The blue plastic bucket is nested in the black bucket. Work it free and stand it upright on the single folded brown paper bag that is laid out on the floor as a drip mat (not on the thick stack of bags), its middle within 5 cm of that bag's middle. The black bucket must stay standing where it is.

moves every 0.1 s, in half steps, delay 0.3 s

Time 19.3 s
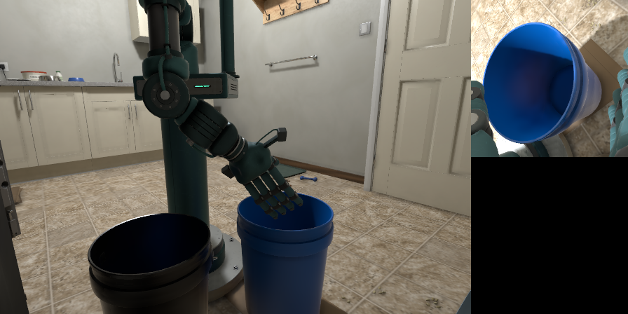C513 R528555400567563540504550414126t500424645i535574647m512574647r488574647l465574647

done
